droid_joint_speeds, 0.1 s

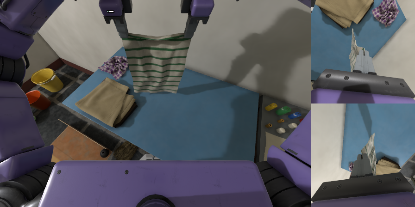R joints 135 30 74 86 -28 -112 -1, 529 -116 1217, 27 0 -96, -96 0 -27, 3. L joints 114 29 103 85 -32 -137 19, 529 111 1217, 27 0 -96, 96 0 27, 3. Torso joints 737. Base. Head 0 60. Camera 117 0 1436, 50 0 -87, 0 -100 0

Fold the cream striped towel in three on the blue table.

[0.10, 0.08, 0.01, 0.15, 0.03, -0.01, 0.08, 0.95, 0.08, 0.06, -0.02, 0.15, 0.08, 0.00, 0.10, 0.99, 0.000, -0.098, 0.000, 0.00, 0.00, 0.00]
